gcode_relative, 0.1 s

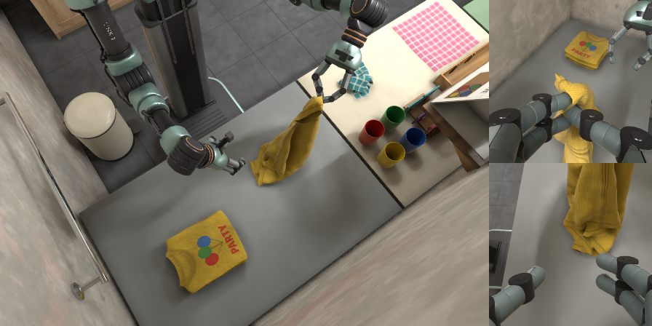R 486 -121 208, -5 53 -85, 99 10 0, 49, tips 0 -34 146, 12 33 147, -12 33 147. L 532 145 347, 34 -72 -61, -90 -43 0, 0, tips 0 4 142, 12 -6 145, -12 -6 144. Base. Camera 813 -303 1197, -27 19 -94, 56 83 1

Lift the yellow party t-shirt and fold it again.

T1 G91 G1 X0.6 Y-0.3 Z-0.3 A0.0 B0.0 C0.0 S49.7
T2 G91 G1 X0.7 Y-0.4 Z-0.3
M100 (base) 0.5 -0.2 -0.1
